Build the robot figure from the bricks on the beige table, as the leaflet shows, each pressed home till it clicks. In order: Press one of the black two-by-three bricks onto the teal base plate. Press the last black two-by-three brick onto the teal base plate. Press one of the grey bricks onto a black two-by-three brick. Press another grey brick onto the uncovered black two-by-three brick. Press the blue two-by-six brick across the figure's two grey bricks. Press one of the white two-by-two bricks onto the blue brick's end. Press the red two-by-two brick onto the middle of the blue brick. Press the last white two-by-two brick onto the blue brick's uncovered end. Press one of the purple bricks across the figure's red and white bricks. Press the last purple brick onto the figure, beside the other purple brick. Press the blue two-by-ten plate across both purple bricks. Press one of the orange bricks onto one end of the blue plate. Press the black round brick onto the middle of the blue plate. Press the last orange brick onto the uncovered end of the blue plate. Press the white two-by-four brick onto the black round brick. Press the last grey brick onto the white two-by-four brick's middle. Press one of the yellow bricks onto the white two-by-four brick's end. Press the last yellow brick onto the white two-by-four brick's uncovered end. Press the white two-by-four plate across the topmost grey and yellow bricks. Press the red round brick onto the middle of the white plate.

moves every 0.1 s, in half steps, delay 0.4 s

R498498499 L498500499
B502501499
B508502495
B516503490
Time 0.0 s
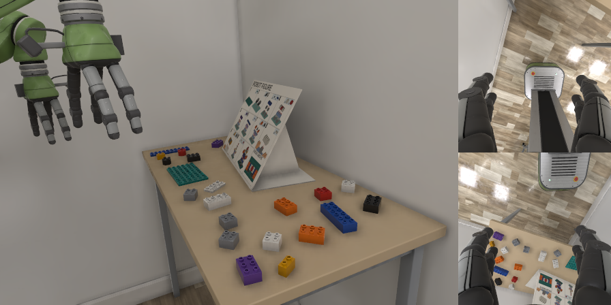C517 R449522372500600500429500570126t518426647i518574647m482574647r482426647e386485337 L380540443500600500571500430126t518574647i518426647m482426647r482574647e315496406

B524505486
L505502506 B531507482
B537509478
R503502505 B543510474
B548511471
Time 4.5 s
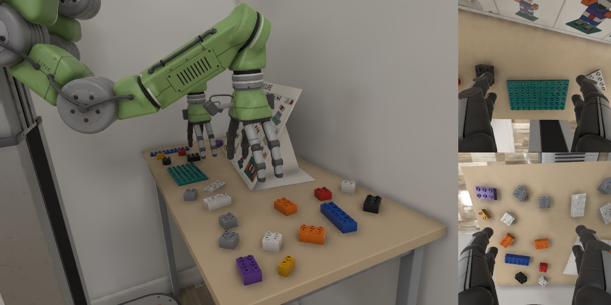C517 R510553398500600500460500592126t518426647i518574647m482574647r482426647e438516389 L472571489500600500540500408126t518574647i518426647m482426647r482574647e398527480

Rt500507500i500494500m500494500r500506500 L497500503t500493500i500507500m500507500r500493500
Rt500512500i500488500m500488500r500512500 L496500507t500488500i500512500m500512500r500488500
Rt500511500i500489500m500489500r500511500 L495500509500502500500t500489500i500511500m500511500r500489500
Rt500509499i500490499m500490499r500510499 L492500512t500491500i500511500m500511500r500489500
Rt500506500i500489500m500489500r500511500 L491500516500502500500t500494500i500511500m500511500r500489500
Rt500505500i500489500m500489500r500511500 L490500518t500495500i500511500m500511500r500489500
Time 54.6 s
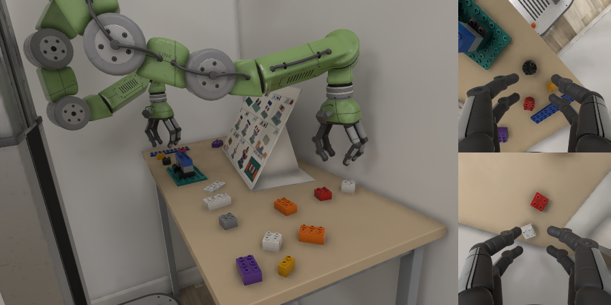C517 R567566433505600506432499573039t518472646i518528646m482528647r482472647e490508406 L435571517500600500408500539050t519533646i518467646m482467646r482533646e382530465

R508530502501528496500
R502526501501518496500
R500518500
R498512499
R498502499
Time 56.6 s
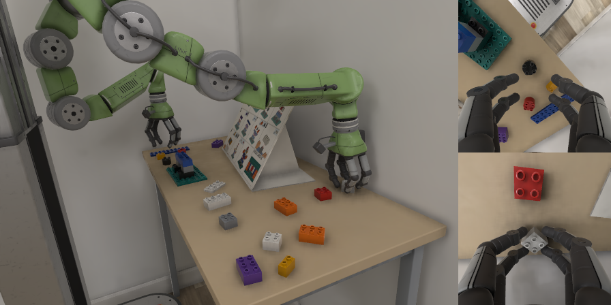C517 R573585435510599504464500593021t518482646i518519646m482518646r482482646e494509408 L435571517500600500408500539050t519533646i518467646m482467646r482533646e382530465

R498488499t500503499i500495498m500495498r500505498
R492474498500496500500t500510495i500484493m500484493r500516492
R481460494500492500500t500517491i500474487m500474486r500525486
R458452487500484500500t500518491i500473486m500473486r500527485
R433452480499476502500
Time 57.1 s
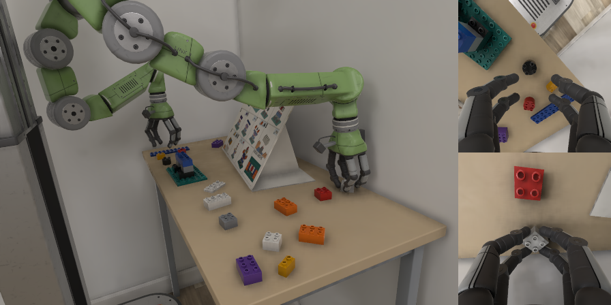C517 R573585435510599504464500593012t518487647i518515647m482514647r482488647e494509408 L435571517500600500408500539050t519533646i518467646m482467646r482533646e382530465

R412456474499472502500r500525486
R400460472499470502500m500476487
R396464477499470502500
R396466484499470502500
R397468494499470504500
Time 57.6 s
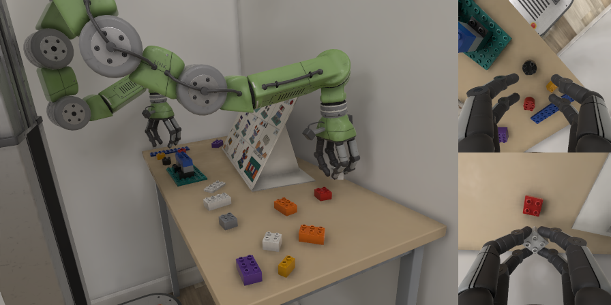C517 R562573431510599505451500587007t519489645i518512646m482511645r482490645e485514405 L435571517500600500408500539050t519533646i518467646m482467646r482533646e382530465

R400470508499470504500
R403476525499470502500e433492488 Le500502500
R404484540499470502500
R403492550499470504500
R404498557499470504500
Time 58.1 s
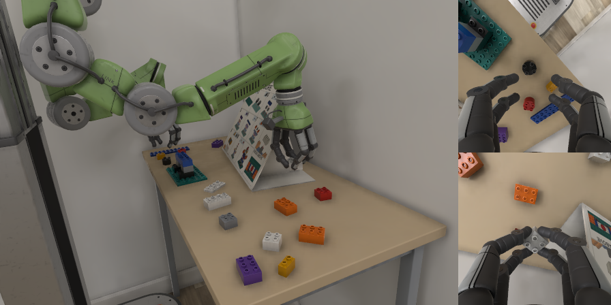C517 R535564427508599508429500570007t519489645i518512646m482511645r482490645e461521398 L435571517500600500408500539050t519533646i518467646m482467646r482533646e382530465

R406502562499468502500
R406504564499470502500
R406506564501478502500
R408506564501488502500
R408506564
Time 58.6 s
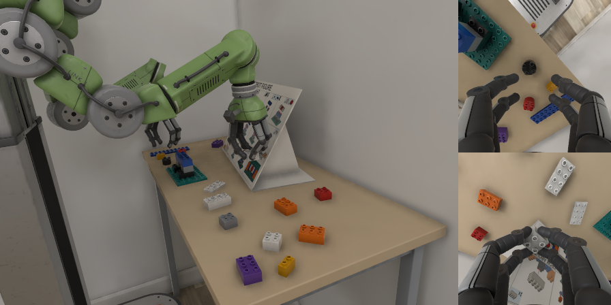C517 R511561438506599509414501550007t519489645i518512646m482511645r482490645e445521394 L435571517500600500408500539050t519533646i518467646m482467646r482533646e382530465

R408506564502498501500
R408506564
R408506562
R418508557
R431512548
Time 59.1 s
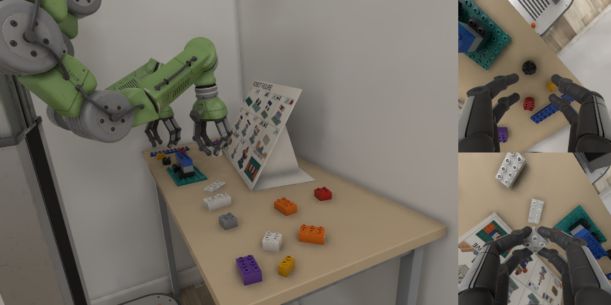C517 R484562457504599509406501535007t519489645i518512646m482511645r482490645e438522392 L435571517500600500408500539050t519533646i518467646m482467646r482533646e382530465

R455518530
R477520514
R490514505
R498508499t499517491i501474485m501476487r501525486
R501504498
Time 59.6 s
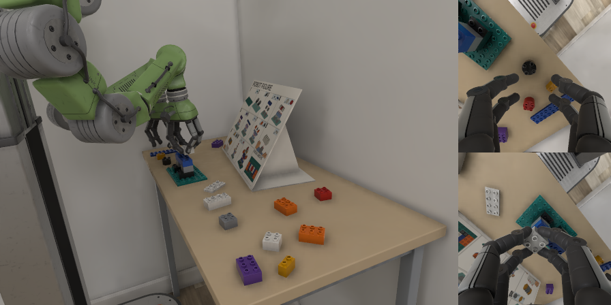C517 R463564472505599510406501535007t519489645i518512646m482511645r482490645e438525395 L435571517500600500408500539050t519533646i518467646m482467646r482533646e382530465

Re501504498 Le498492499
R498502499
Ri501474486m501476488r501525487
hold
hold
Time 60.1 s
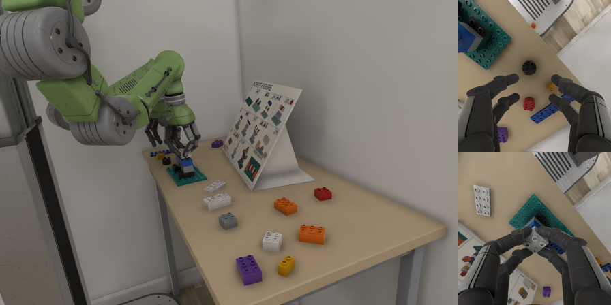C517 R461567474504599510406500535007t519489645i518512645m482511645r482490645e438526396 L435571517500600500408500539050t519533646i518467646m482467646r482533646e382530465

R502502499497500503500i501474486m501476488r501525487
R502504501494498505500i501474486m501476487r501525487
hold
R500502500498500499500i501474486m501476488r501525487
R500504500i501474486m501476488r501525487
R499506498i501474485m501476487r501525487
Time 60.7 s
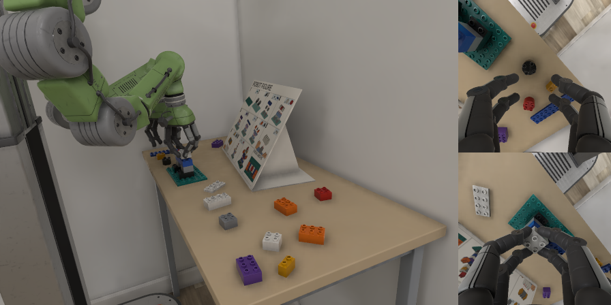C517 R461568474503600509406500535007t519489645i518512645m482511645r482490645e438526397 L435571517500600500408500539050t519533646i518467646m482467646r482533646e382529465

R499510498i501474486m501476487r501525487
R499516498i501474486m501476487r501525487
R499520498i501474486m501476487r501525487
R499524498
R499524498
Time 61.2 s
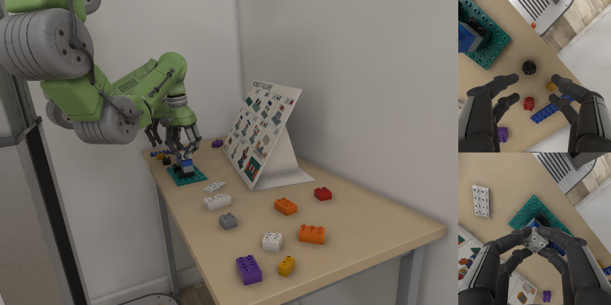C517 R461569474502600507406500534007t519489645i518512645m482511645r482490645e439526398 L435571517500600500408500539050t519533646i518467646m482467646r482533646e382529465

hold
hold
R499514498
R499506498
R499504498
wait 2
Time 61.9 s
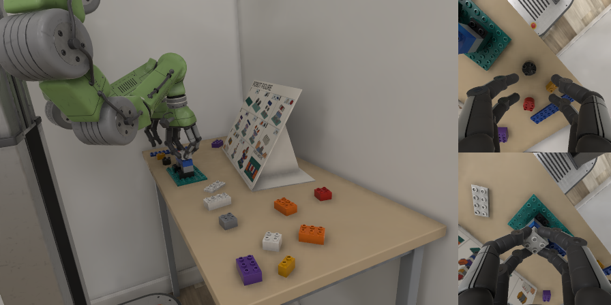C517 R461569474502600508406500534007t519489645i518512645m482510645r482490645e439526398 L435571516500600500408500539050t519533646i518467646m482467646r482533646e382529465

R499496498
R499488498
R501486498502500501500
R501490498
hold
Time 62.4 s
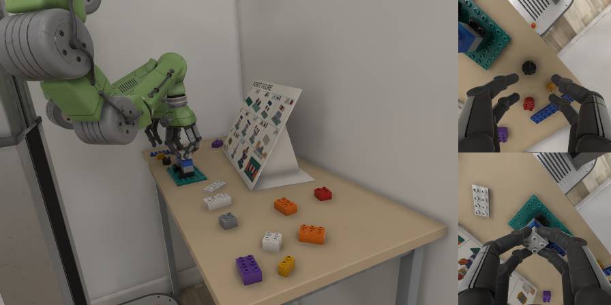C517 R461569474502600507406500534007t519489645i518512645m482510645r482490645e439526398 L435571517500600500408500539050t519533646i518467646m482467646r482533646e382529465

hold
R499504498
R498506499
R498504499
hold
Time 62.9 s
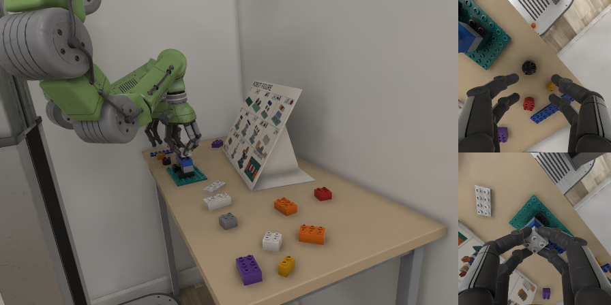C517 R461567474502600508406499534007t519489645i518512645m482510645r482490645e439526398 L435571517500600500408500539050t519533646i518467646m482467646r482533646e382529465

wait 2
R501502498499500502500
R501504498498500501500
R500504500
R498504499
R499506498
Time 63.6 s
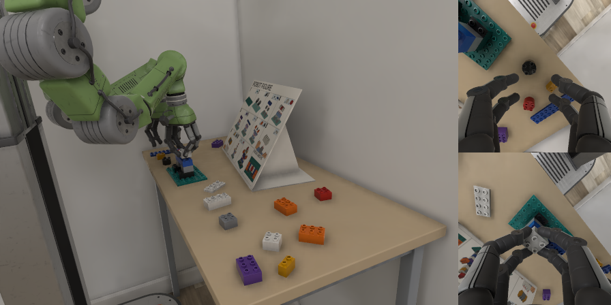C517 R461568474502600508406499534007t519489645i518512645m482510645r482490645e439526398 L435571517500600500408500539050t519533646i518467646m482467646r482533646e382529465

R499506498
R500508500
R500514500
R499518498
R499520498
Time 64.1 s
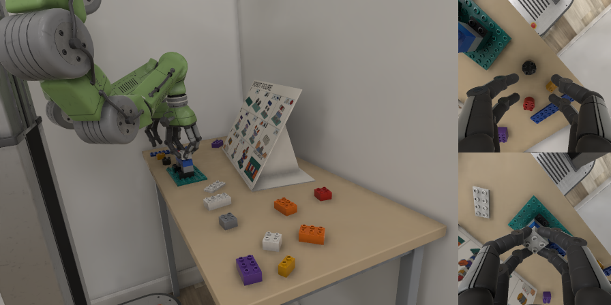C517 R461569474501600507406499534007t519489645i518512645m482510645r482490645e439526398 L435571517500600500408500539050t519533646i518467646m482467646r482533646e382529465

hold
hold
R499508498t499513494i500480491m500481491r500520490
R499502498t500504498i500493497m500493497r500507497
R499500498t500499500i500501500m500501500r500499500
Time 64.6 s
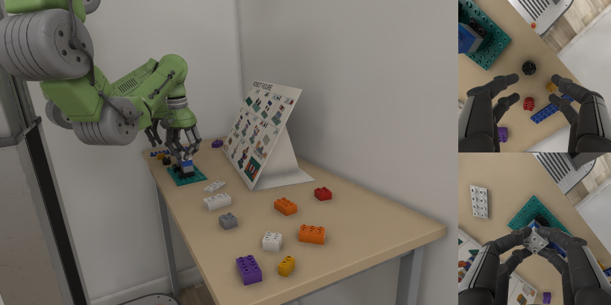C517 R461570474502600507406499534007t519489645i518512645m482510645r482490645e439527398 L435571517500600500408500539050t519533646i518467646m482467646r482533646e382529465

Rt500499500i500501500
Rt500499500i500501500m500501500r500499500
R499498498t500498500i500502500m500502500r500498500
R501492498t500494500i500506500m500506500r500493500
R501484498t499486501i500514501m500515501r500484501
R501468496t499481501i500519501m500519501r500480501
R505458491t499487501i500513501r500486501
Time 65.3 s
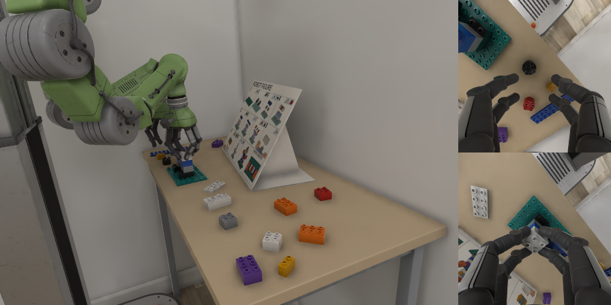C517 R461570474501600507406499534011t519487645i518514645m482512645r482488646e439526398 L435571517500600500408500539050t519533646i518467646m482467646r482533646e382529465

R520462475m500508500
R536474456m500503500
R549486440
R560496426
R567502422
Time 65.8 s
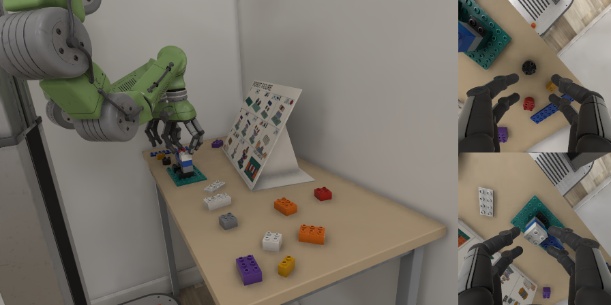C517 R462564473501600507406499534047t518469646i518531647m482530646r482469647e439524398 L435571517500600500408500539050t519533646i518467646m482467646r482533646e382529465

R570506421
R573508424
R576510427
R580512434
R585512440
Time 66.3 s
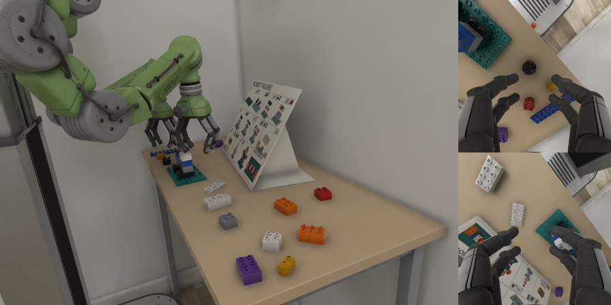C517 R476560456501600507406498534049t518468647i518533647m482533646r482468647e437522390 L435571517500600500408500539050t519533646i518467646m482467646r482533646e382529465

R591512448
R595514455499498498500
R596514466498492499500
R595514476496486499500
R591514488497476497500
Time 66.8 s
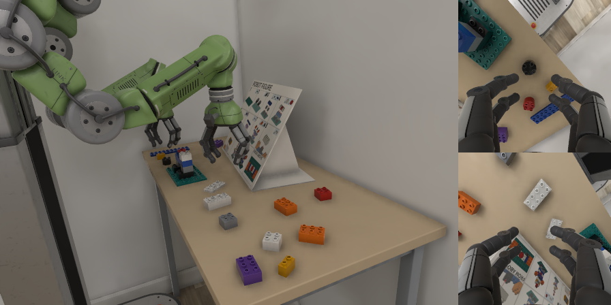C517 R495563439500600507406498534049t518468647i518533647m482533646r482468647e437522390 L435571517500600500408500539050t519533646i518467646m482467646r482533646e382529465

R587514495497468497500
R584512500497464497500
R583514502497464497500
R582518506495464496500
R579520507495464496500
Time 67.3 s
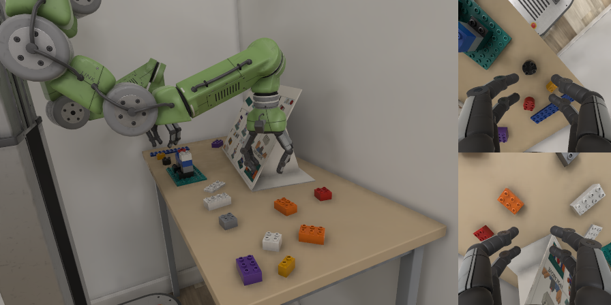C517 R520567429499600506404498527049t518468647i518533647m482533646r482468647e454520396 L435571517500600500408500539050t519533646i518467646m482467646r482533646e382529465

R567526506497466497500e557474517 Le500502500
R551532505499472496500e542482513
R528530504499484496500e523496507
R510522501499492496500e507504504
R502512501
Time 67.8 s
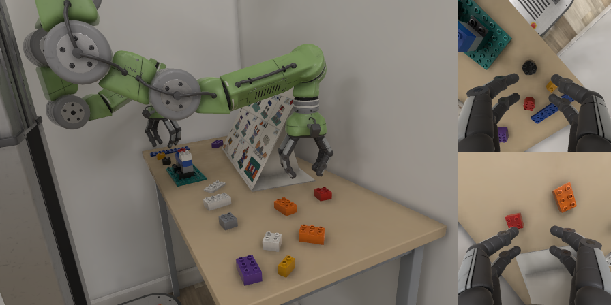C517 R546572430498600501401498490049t518468647i518533647m482533646r482468647e474515403 L435571517500600500408500539050t519533646i518467646m482467646r482533646e382529465

R499504502501500498500
hold
R498498499
R498498499
R498500499t500503500i500497500m500498500r500503500
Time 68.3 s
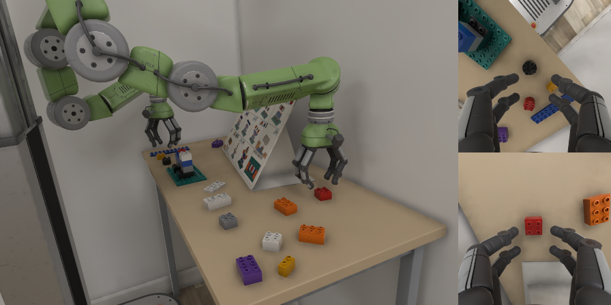C517 R553579430499600500403499476049t518468647i518533647m482533646r482467647e481513405 L435571517500600500408500539050t519533646i518467646m482467646r482533646e382530465

R500514500t500505500i500495500m500496500r500505500
R499526502t500505500i500495500m500496500r500505500
R499526502t500505500i500495500m500496500r500506500
R498518499t500505500i500495500m500496500r500505500
R498508499t500505500i500495500m500496500r500505500
Rt500505500i500495500m500496500r500506500
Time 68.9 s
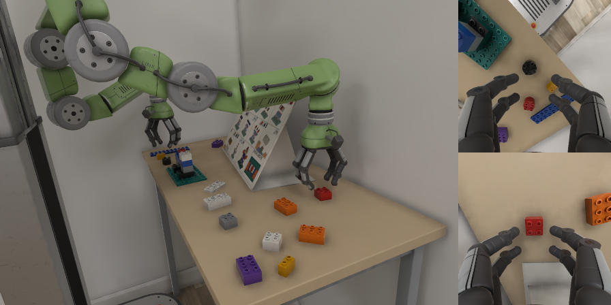C517 R553581430500600500403500476045t518470647i518531647m482532646r482470647e481513405 L435571517500600500408500539050t519533646i518467646m482467646r482533646e382530465

R498498499t500505500i500495500m500496500r500506500
Rt500501500i500499500m500496501r500506500
Rm500496501r500506500
Rm500495500r500506499
Rm500494500r500506500
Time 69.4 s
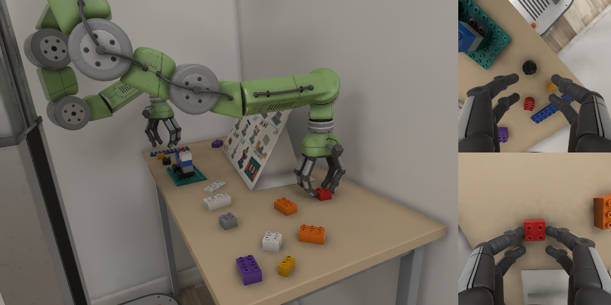C517 R553585431500600500403500476030t518478647i518524647m482526646r482477647e481514405 L435571517500600500408500539050t519533646i518467646m482467646r482533646e382530465

Rm500494500r500505500
Rm500494500r500505501
Rm500494500r500505500
Rm500494500r500506500
Rm500494500r500506500
